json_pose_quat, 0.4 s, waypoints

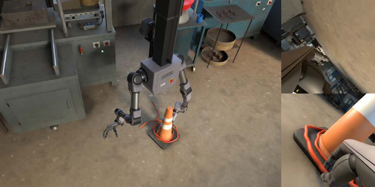R -81 -208 49, 0 14 -99, -38 92 13, 9, tips 15 33 125, 21 56 127, 5 56 127, -11 51 121, -28 48 109. L 32 485 257, -82 55 -15, -57 -80 19, 96, tips 15 12 123, 26 -105 124, 5 -106 125, -16 -106 122, -40 -102 103. Base. Camera -968 971 2003, 54 -43 -72, -59 -80 4
{"right": {"position": [-0.081, -0.208, 0.049], "rotation": [0.013, -0.192, 0.979, 0.070], "gripper": 0.009, "thumb": [0.015, 0.033, 0.125], "index": [0.021, 0.056, 0.127], "middle": [0.005, 0.056, 0.127], "ring": [-0.011, 0.051, 0.121], "little": [-0.028, 0.048, 0.109]}, "left": {"position": [0.032, 0.485, 0.257], "rotation": [0.130, -0.700, 0.291, 0.639], "gripper": 0.096, "thumb": [0.015, 0.012, 0.123], "index": [0.026, -0.105, 0.124], "middle": [0.005, -0.106, 0.125], "ring": [-0.016, -0.106, 0.122], "little": [-0.040, -0.102, 0.103]}, "base": [0.000, 0.000, 0.000]}

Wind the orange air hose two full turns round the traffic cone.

{"right": {"position": [-0.079, -0.205, 0.043], "rotation": [0.013, -0.194, 0.978, 0.071], "gripper": 0.000, "thumb": [0.017, 0.055, 0.117], "index": [0.020, 0.039, 0.120], "middle": [0.005, 0.047, 0.122], "ring": [-0.012, 0.051, 0.121], "little": [-0.029, 0.049, 0.109]}, "left": {"position": [0.033, 0.486, 0.257], "rotation": [0.130, -0.701, 0.292, 0.637]}}
